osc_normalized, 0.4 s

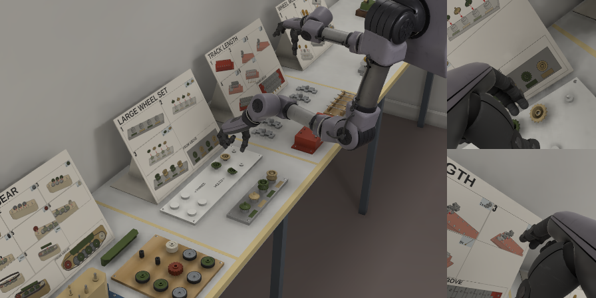R 760 -148 239, 34 -5 -94, 94 -6 34, 96, tips 15 -12 123, 26 105 124, 5 106 125, -16 106 122, -40 102 103. L 507 329 83, 3 1 -100, -92 -38 -3, 41, tips 15 -19 125, 23 -75 125, 5 -75 126, -11 -40 66, -27 -38 59. Base. Camera -899 1566 1274, 64 -54 -54, -64 -77 1

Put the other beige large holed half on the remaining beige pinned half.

[0.000, 0.000, 0.000, 0.000, 0.000, 0.000, -1.00, 0.000, 0.000, 0.000, 0.000, 0.000, 0.000, 0.000, 0.000, 0.000, 0.000, 0.000, 0.000, 0.000, 0.000, 0.000, 0.212, 0.032, -0.101, -0.009, -0.003, -0.076, 0.14, 0.000, 0.000, 0.000, 0.000, 0.000, 0.000, 0.000, 0.000, 0.000, 0.000, 0.000, 0.000, 0.000, 0.000, 0.000, 0.000, 0.000, 0.000]
